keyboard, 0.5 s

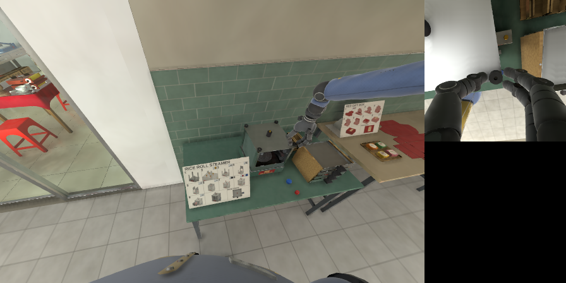R 529 657 627, -1 100 0, 100 1 -6, 32, tips 0 -28 177, 15 26 178, -15 27 178. Base. Camera 975, 0 72 70, 100 0 0

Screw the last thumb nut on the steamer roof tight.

> d1 q8 x1
